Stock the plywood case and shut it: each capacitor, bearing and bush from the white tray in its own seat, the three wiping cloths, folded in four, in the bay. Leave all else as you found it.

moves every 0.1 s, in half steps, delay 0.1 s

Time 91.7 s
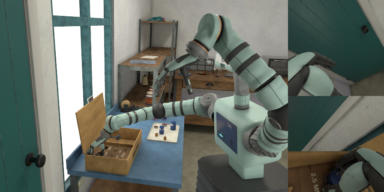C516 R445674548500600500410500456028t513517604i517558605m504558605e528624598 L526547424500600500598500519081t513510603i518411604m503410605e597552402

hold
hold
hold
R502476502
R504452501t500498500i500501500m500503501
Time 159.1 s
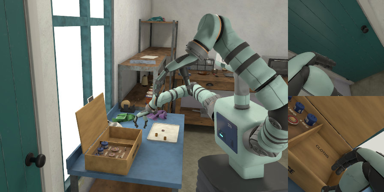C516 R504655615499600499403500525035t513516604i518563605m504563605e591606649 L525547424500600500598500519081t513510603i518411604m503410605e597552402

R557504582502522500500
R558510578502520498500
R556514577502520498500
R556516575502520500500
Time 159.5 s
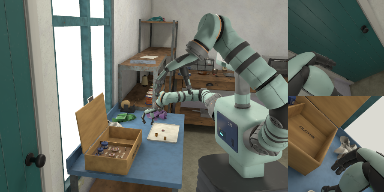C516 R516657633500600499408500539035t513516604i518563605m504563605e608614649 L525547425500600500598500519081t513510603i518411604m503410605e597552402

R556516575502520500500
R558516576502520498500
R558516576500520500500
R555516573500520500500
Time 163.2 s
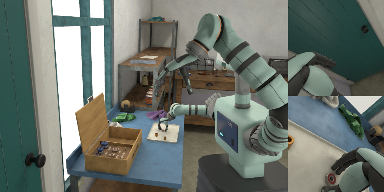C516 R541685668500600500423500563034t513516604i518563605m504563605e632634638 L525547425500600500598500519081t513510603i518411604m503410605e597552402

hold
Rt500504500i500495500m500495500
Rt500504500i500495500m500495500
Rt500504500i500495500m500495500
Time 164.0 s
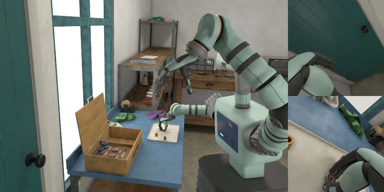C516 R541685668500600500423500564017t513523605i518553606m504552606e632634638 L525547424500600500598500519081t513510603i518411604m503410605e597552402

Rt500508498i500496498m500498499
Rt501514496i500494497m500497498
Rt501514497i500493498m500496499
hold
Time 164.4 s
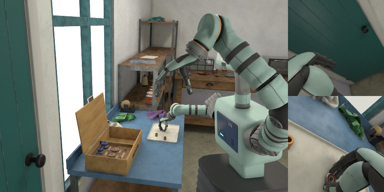C516 R541685668500600500423500564015t513524604i518552605m504552605e632634638 L525547425500600500598500519081t513510603i518411604m503410605e597552402

Rt501512497i499493498
Rm500496498
hold
R500488498
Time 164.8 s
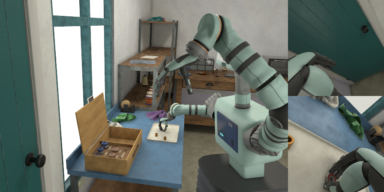C516 R541685668500600500423500564015t513525605i518552605m503552605e632634638 L525547424500600500598500519081t513510603i518411604m503410605e597552402

R499466496e501490506
R496442491
R488424480
R477420466502498500500
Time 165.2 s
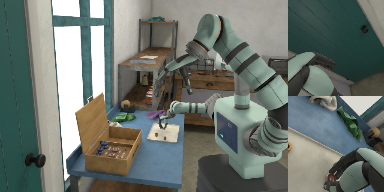C516 R540677667500600500423500564015t513525605i518552605m503552605e631629640 L525547425500600500598500519081t513510603i518411604m503410605e597552402

R471430455502496500500
R462446444500492500500
R456464433498488500500
R451476426498484500500
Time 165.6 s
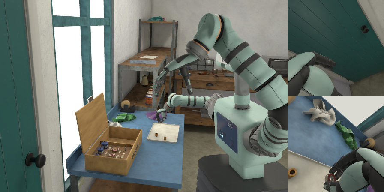C516 R533663656500600501420500560015t513525605i518552605m503552605e625622645 L526547425500600500598500519081t513510603i518411604m503410605e597552402

R448480425500482500500
R448480425500482500500
R450480422498482500500
R450480422498482500500
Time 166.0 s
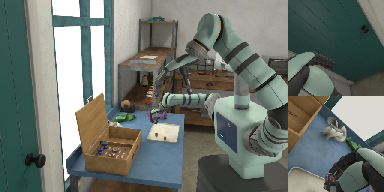C516 R521660640501600501413500549015t513525605i518552605m503552605e612617648 L525547425500600500598500519081t513510603i518411604m503410605e597552402

R450482424500484502500
R450482422500484502500
R450482422498482500500
R450486420498484500500
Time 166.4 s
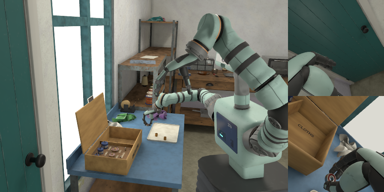C516 R510657622500600501407500538015t513525605i518552605m503552605e595609649 L525547425500600500598500519081t513510603i518411604m503410605e597552402

R451490418498488500500e409432485
R456492421498492500500e412438479
R460492432498494502500e425496480
R460494434498494502500
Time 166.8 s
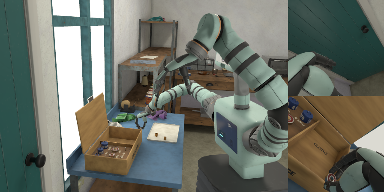C516 R499655606500600501405500530015t513525605i518552605m503552605e577599645 L525547424500600500598500519081t513510603i518411604m503410605e597552402

R459498425498494500500
R455498419498494500500
R453494416500492502500
R453494416500492502500
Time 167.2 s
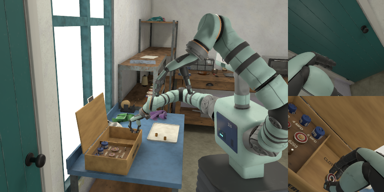C516 R490656589501600500403500526015t513525605i518552605m503552605e560616638 L525547425500600500598500519081t513510603i518411604m503410605e597552402

R453494416498492502500
R455494417498494502500
R455496419500494500500
R456498421500494500500
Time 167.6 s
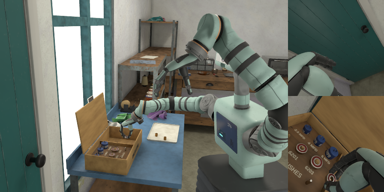C516 R479655571500600501402500521015t513525605i518552605m503552605e544624623 L525547424500600500598500519081t513510603i518411604m503410605e597552402

R454498421498494502500
R452502422498494502500
R453514428
R455524438498498502500
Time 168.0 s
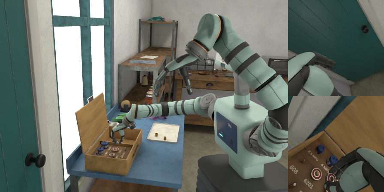C516 R468656553500600501401500517015t513525605i518552605m503552605e533628607 L525547424500600500598500519081t513510603i518411604m503410605e597552402

R464536454
R478542472
R490538490
R498528498
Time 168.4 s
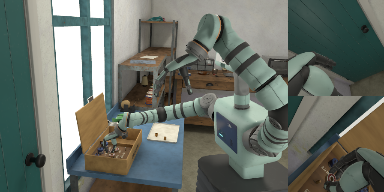C516 R461664543500600501401500516015t513525605i518552605m503552605e531632598 L525547424500600500598500519081t513510603i518411604m503410605e597552402

R502514502
hold
hold
hold
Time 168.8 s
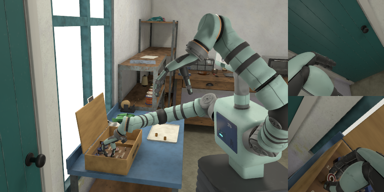C516 R461668544500600500401500516015t513525605i518552605m503552605e531633598 L525547424500600500598500519081t513510603i518411604m503410605e597552402

hold
hold
R503498504
hold
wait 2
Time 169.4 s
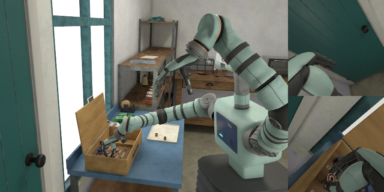C516 R461668544500600500401500516015t513525605i518552605m503552605e532633598 L525547424500600500598500519081t513510603i518411604m503410605e597552402

R502498500
R502500500
R502504500
R502504502
R502504502
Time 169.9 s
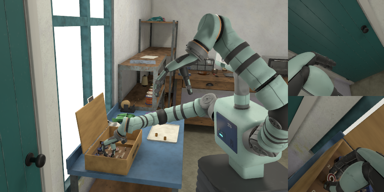C516 R461669544500600500401500516015t513525605i518552605m503552605e532633598 L525547424500600500598500519081t513510603i518411604m503410605e597552402

R502504502
R502504502
R502502502
R502502500
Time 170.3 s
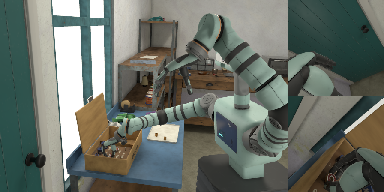C516 R461671544500600500401500516015t513525605i518552605m503552605e532634598 L525547424500600500598500519081t513510603i518411604m503410605e597552402

R502504500
R502504502t500512496
R502504502
R502502502
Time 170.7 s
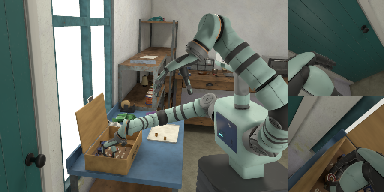C516 R461672544500600500401500516015t513525604i518552605m503552605e532635598 L525547424500600500598500519081t513510603i518411604m503410605e597552402

R502502502
R502504500
R502504500
R502502502
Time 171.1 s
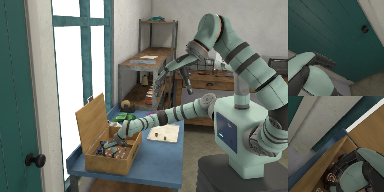C516 R461673544500600500401500516015t512525604i518552605m503552605e533635598 L525547424500600500598500519081t513510603i518411604m503410605e597552402

hold
hold
Rt500508498i500494498m501497499
Rt500502500i500498500m500499500
R502498500t500499500i500501500m500501500
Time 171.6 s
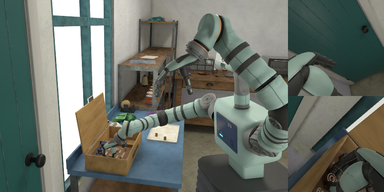C516 R461674544500600500401500516015t512524604i518552605m504552605e533635598 L525547424500600500598500519081t513510603i518411604m503410605e597552402

Rt500499500i500502500m500501500
Rt500498500i500502500m500502500
Rt500498500i500503500m500503500
Rt500497500i500504500m500504500
Rt500496500m500502500
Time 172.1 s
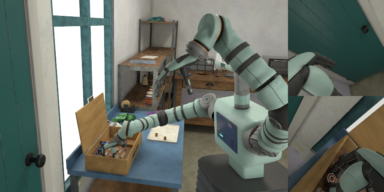C516 R461674544500600500401500516021t512522604i518556605m503556605e533635598 L525547424500600500598500519081t513510603i518411604m503410605e597552402

Rt501496500
Ri499502500
hold
hold
hold
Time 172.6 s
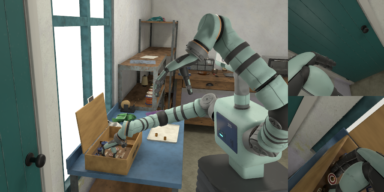C516 R461674544500600500401500516026t513519604i517558605m503557605e533635598 L525547424500600500598500519081t513510603i518411604m503410605e597552402

hold
R503476504500500498500
R505454507i501501500m500501500
R513436516t500501500m500502500
R522428528m500503500
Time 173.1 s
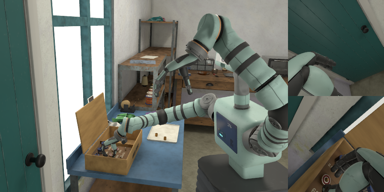C516 R462666545500600500401500516027t513519604i518559605m503557605e532632600 L525547424500600500598500519081t513510603i518411604m503410605e597552402

R533438544i500501500
R542454557500502500500t500499500m500502500
R548472568500504500500t500499500
R551488573500506498500
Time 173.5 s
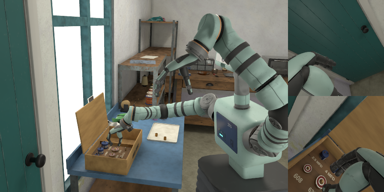C516 R471656557500600500402500517028t513519604i518560605m503560605e537628613 L525547424500600500598500519081t513510603i518411604m503410605e597552402

R552496575500508498500
R554496577500508498500i500501500
R554496577500506498500
R554496575502506500500t500499500m500501500
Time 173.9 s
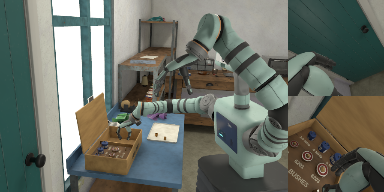C516 R482655573500600499403500522029t513519604i518560605m503560605e549623628 L525547424500600500598500519081t513510603i518411604m503410605e597552402

R554498575502508500500
R554498577500508498500
R554496577500508498500
R552496575502506500500t500499500i500501500
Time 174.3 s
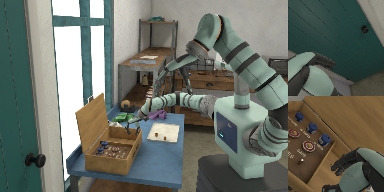C516 R493655590500600499404500528030t513518604i518561605m503561605e565612641 L525547425500600500598500519081t513510603i518411604m503410605e597552402

R545496564502506500500
R541496555500506498500
R539498551500506498500e553432510
R541502553500506500500e562504516
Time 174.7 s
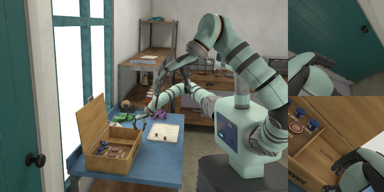C516 R502655603500600499405500532031t513517604i518562605m503561605e578595645 L525547425500600500598500519081t513510603i518411604m503410605e597552402

R545506562500506500500
R547508574502510500500
R550512580502512500500
R550514580502512500500
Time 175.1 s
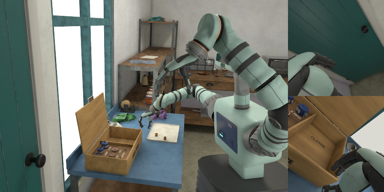C516 R511657618500600499407500537031t513517604i518562605m503561605e597609650 L525547425500600500598500519081t513510603i518411604m503410605e597552402

R550514578502512498500
R549514574502512498500
R547516574502512500500
R544526567502510500500
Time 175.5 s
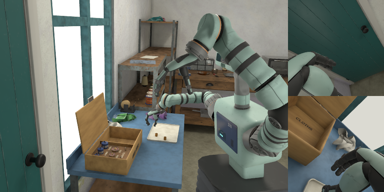C516 R521661635500600500411501545031t513517604i518562605m503561605e613617648 L525547425500600500598500519081t513510603i518411604m503410605e597552402

R538538558500508500500
R529548543
R520554529
R514546518
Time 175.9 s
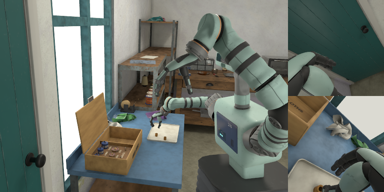C516 R527671645500600499412501548031t513517604i518562605m503561605e622624645 L525547425500600500598500519081t513510603i518411604m503410605e597552402

R508534511
R505518505
hold
hold
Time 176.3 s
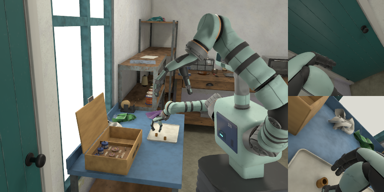C516 R528677647500600499412501548031t513517604i518562605m503561605e623627644 L525547425500600500598500519081t513510603i518411604m503410605e597552402

hold
R502496500
hold
R502496498
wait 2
R502502500
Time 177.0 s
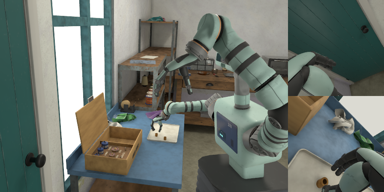C516 R528676647500600500412501548031t513517604i518562605m503561605e623627644 L525547425500600500598500519081t513510603i518411604m503410605e597552402

R502508500
R502512500
R502516500
R502518500
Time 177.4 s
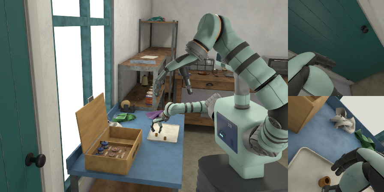C516 R528680647501600499412501548031t513517604i518562605m503561605e623629643 L525547425500600500598500519081t513510603i518411604m503410605e597552402

R502518500502502502500
R502512498
R502506498
hold
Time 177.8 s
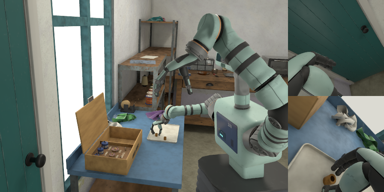C516 R528683647500600500413500549031t513517604i518562605m503561605e623632642 L525547425500600500598500519081t513510603i518411604m503410605e597552402

R502498500
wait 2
Rt500505500i500495500m500495500
hold
Ri500495500m500495500
Rt500504500i500495500m500494500
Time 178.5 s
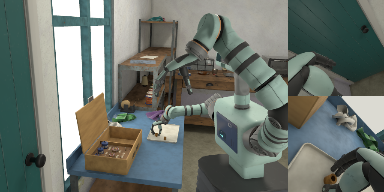C516 R528683647500600500413500549024t513521604i518558605m503557605e623632642 L525547425500600500598500519081t513510603i518411604m503410605e597552402

Rt500503500i500495500m500495500
Rt500503500i500495500m500494500
Rt500503500i500495500m500494500
Rt500504500i500495500m500494500
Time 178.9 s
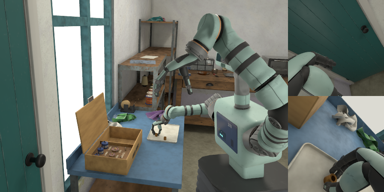C516 R528683647500600500413500549015t513524604i518552605m503551606e623632642 L525547425500600500598500519081t513510603i518411604m503410605e597552402

Rt500499500i500494500m500499499
Rt500503499i500498499m500498499
Rt501508498i500496498m500497498
Rt501513497i500496498
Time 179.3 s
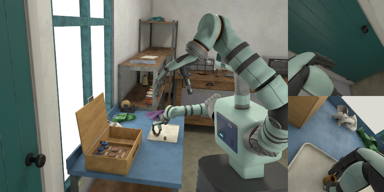C516 R528683647500600500413500549013t513523605i518549606m503549605e623632642 L525547425500600500598500519081t513510603i518411604m503410605e597552402

Rt501510498
Rm501497499
Ri499495498m501496499
hold
